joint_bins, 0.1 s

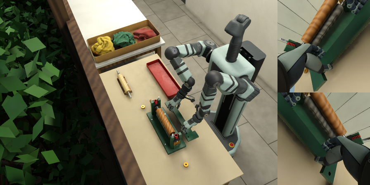R joints 109 5 57 124 68 35 24, 417 -35 73, 0 0 -100, 100 7 0, 34, tips 14 16 105, 18 63 105, 3 62 106, -11 62 102. L joints 133 -10 8 135 6 40 10, 419 142 72, 1 -1 -100, -100 9 -1, 34, tips 13 -16 104, 18 -63 105, 3 -63 105, -11 -62 102. Torso joints 736. Base. Camera 914 784 1487, -18 -60 -78, -92 39 -9

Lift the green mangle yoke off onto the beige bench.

120 124 123 123 126 135 128 62 128 128 128 128 128 128 128 128 128 128 128 128 116 133 131 124 136 135 128 61 128 128 128 128 128 128 128 128 128 128 128 128 129 128 128 128
